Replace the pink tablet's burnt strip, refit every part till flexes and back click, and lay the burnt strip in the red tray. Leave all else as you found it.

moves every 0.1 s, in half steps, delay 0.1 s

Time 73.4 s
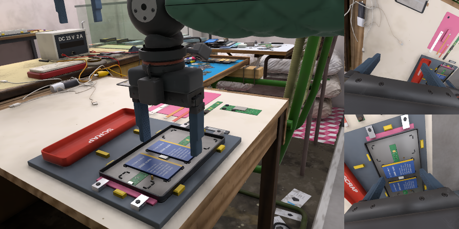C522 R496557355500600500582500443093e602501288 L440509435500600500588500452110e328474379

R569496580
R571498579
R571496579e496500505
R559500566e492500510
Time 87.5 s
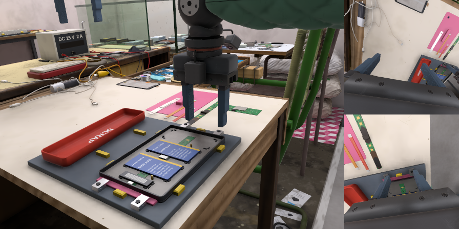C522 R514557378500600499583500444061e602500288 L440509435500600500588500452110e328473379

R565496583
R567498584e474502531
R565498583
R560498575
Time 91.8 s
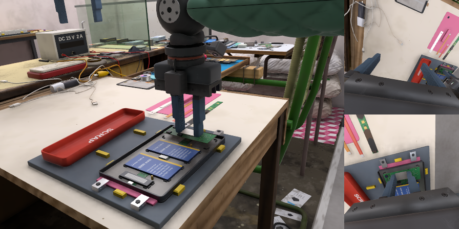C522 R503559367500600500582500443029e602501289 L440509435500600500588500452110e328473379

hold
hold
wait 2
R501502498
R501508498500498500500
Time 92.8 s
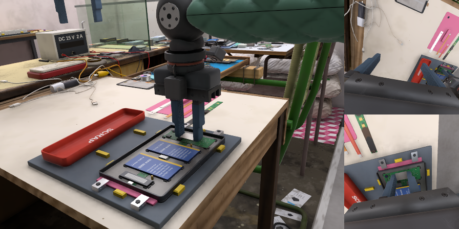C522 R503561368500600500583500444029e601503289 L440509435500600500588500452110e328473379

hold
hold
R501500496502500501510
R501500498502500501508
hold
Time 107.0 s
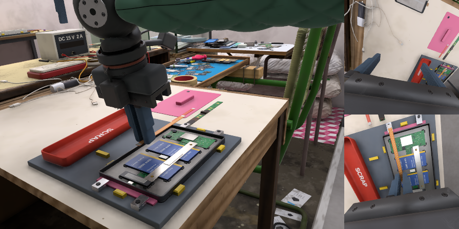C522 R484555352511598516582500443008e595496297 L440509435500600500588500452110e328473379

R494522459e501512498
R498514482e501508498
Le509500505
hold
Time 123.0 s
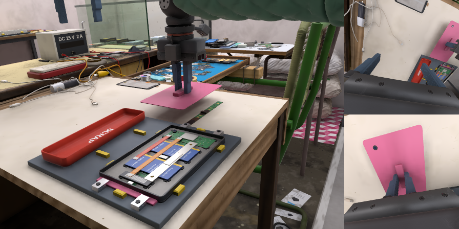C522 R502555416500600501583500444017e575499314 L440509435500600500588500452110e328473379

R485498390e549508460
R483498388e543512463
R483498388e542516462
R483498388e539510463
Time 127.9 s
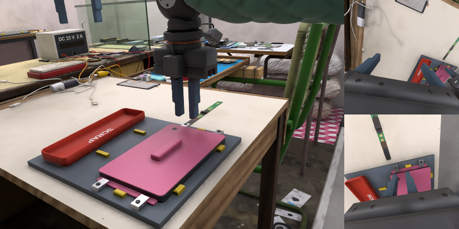C522 R504554380500600499583500444022e597500294 L440510435500600500588500452110e328473379

R542498600e463500538
R539498597e457504542
R530514570e465518532
R518524545e471516526
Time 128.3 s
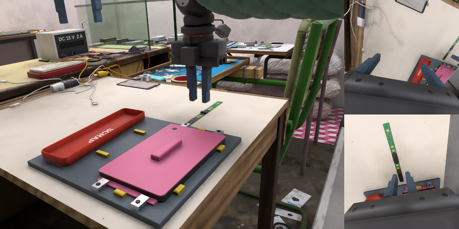C522 R512554400500600499582500443022e590499301 L440510435500600500588500452110e328473379

R509520516e484516513
R502504505
hold
hold
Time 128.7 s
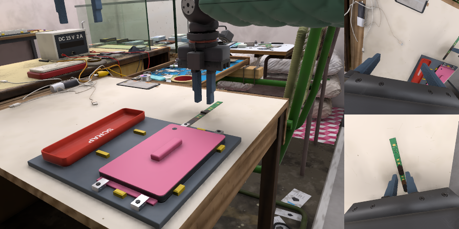C522 R514558407500600499583500444022e588501303 L440510435500600500588500452110e328473379

hold
hold
R501518498
R501534498
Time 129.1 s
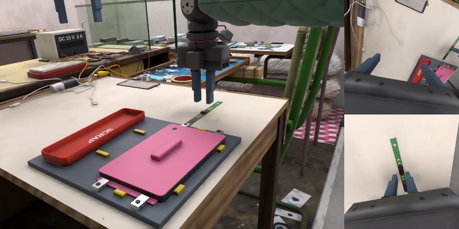C522 R514558407500600500583500444022e588501303 L440509435500600500588500452110e328473379

R499536496
R499518497
R499508497
R501500498
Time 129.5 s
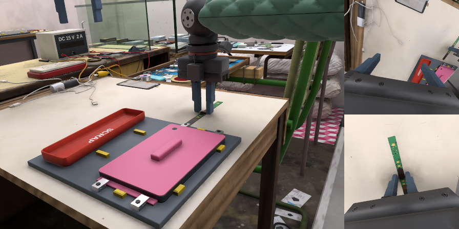C522 R514564407500600500583500444022e588504303 L440510435500600500588500452110e328473379

hold
hold
R501496498500502500488
hold
hold
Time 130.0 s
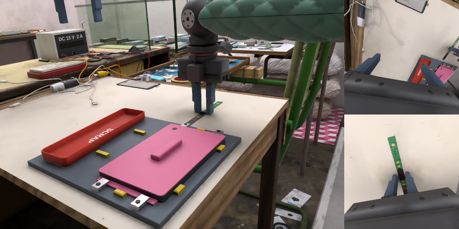C522 R514565407500600500582500443015e588505303 L440509435500600500588500452110e328473379

hold
R501494496500498500495
R501486496
R499474497
R490456492
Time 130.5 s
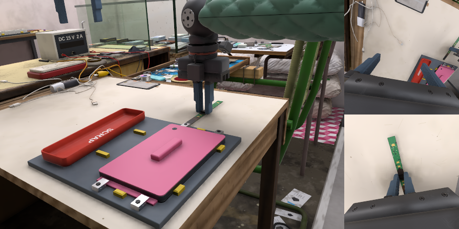C522 R514564407500600500583500444014e588504303 L440510435500600500588500452110e328473379

R478444484e494478506
R457452467502498501500e490482511
R436470453500496500500e487490512
R421488443500496500500
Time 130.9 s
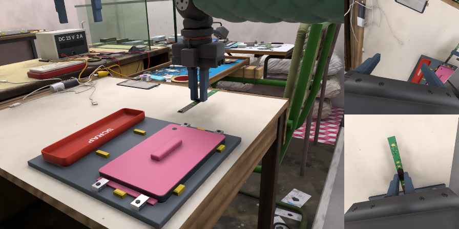C522 R510555404500600500583500444014e588499304 L440509435500600500588500452110e328473379

R421494443499496502500
R419498441499496502500
R422498444500496500500
R421496443500496500500e475506521
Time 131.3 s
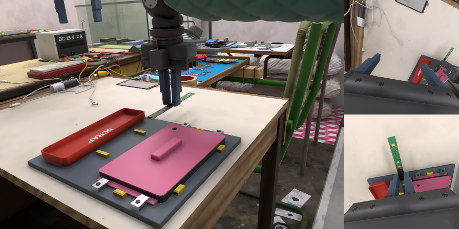C522 R493554392500600500584500446014e586500305 L440510435500600500588500452110e328473379

R426496447500496500500e473506522
R443496458e476508519
R458498468497498501500e479510516
R479500482e485508512
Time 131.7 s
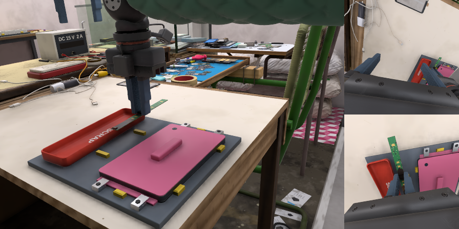C522 R478553382500600501586500449014e581500309 L440509435500600500588500452110e328473379

hold
hold
hold
R484496492
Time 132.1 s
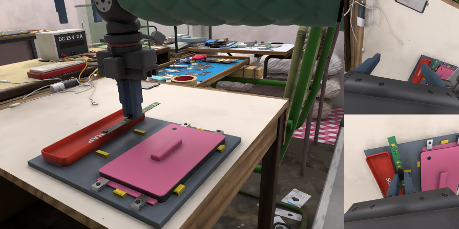C522 R476554380500600499586500449014e580500310 L440510435500600500588500452110e328473379

R462498486
R437500481
R425506479502498501500
R435520481
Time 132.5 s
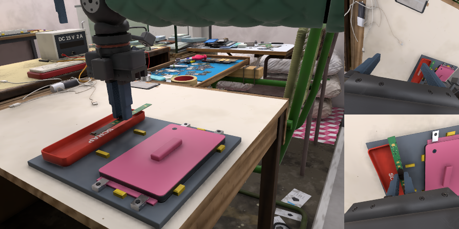C522 R469554378500600499586500449014e576500313 L440509435500600500588500452110e328473379

R455532484
R480530491500500500500
R493522495
hold
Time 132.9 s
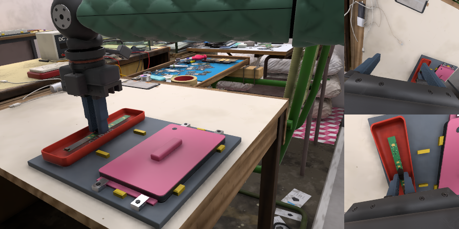C522 R458560375500600500587500450014e570504317 L440510435500600500588500452110e328473379

R499502497
hold
hold
R501496498500500500510
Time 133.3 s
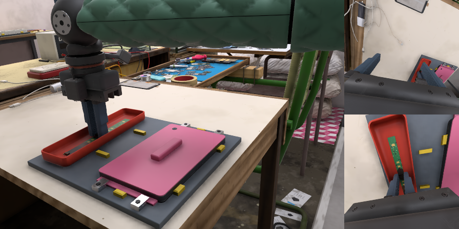C522 R458561375500600500587500450014e570505317 L440509435500600500588500452110e328473379

R503496499500500500508
hold
R501498496
R499494496
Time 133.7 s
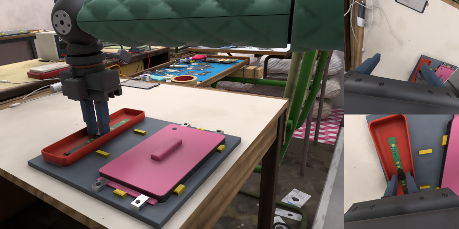C522 R458561375500600500587500450022e570505317 L440510435500600500588500452110e328473379

R501472498
R503446497e499476502
R511422487e510460495
R524410475e522456487 Le509502505
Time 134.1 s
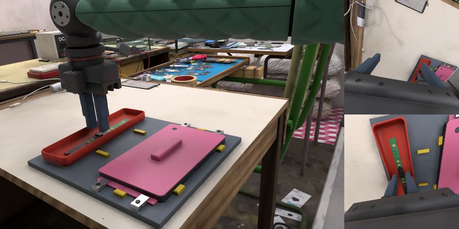C522 R458556375500600500587500450022e570502317 L440510435500600500588500452110e328473379

R543418458e541466475
R558434447e552476462
R552452451e547484464
R537468462e533492474
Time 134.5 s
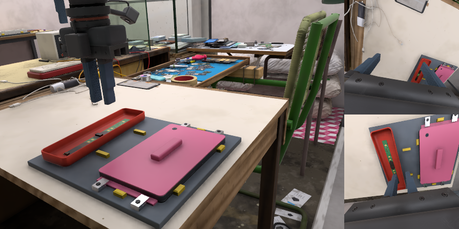C522 R466540368500600500587500450022e579493311 L440509435500600500588500452110e328472379

R518484479
hold
hold
hold
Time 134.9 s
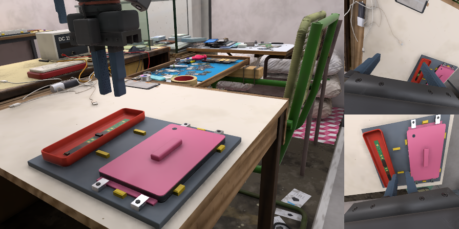C522 R471536363500600500587500450022e584491307 L440509435500600500588500452110e328473379

hold
hold
R501496498
hold
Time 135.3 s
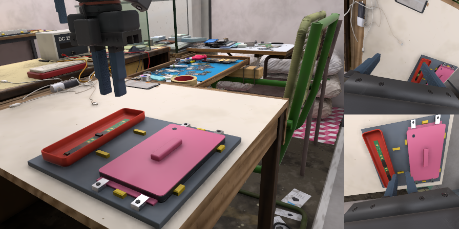C522 R471536363500600500587500450022e584491307 L440509435500600500588500452110e328473379

hold
hold
hold
hold
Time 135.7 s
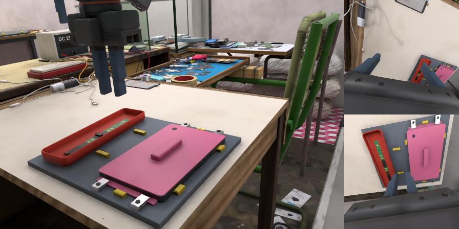C522 R471536363500600500587500450022e584491307 L440509435500600500588500452110e328473379

hold
hold
hold
hold
